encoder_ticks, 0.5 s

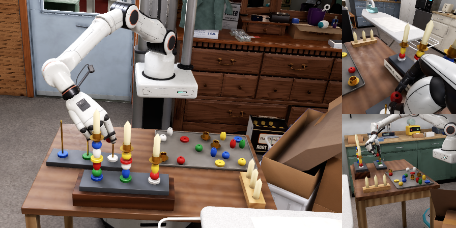R joints 37 55 60 19 92 -100, 677 -237 137, -21 39 -90, 87 49 1, 11, tips 22 45 176, 22 90 178, 10 64 89, -15 61 80, -31 59 72. Torso joints 536. Camera 1935 -219 874, -88 14 -45, 12 99 8
2465,2672,2728,2263,3092,906,11,22,45,176,22,90,178,10,64,89,-15,61,80,-31,59,72,536

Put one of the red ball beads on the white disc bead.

2469,2627,2824,2288,3050,883,0,24,56,173,24,79,175,10,64,89,-15,61,79,-30,59,72,536
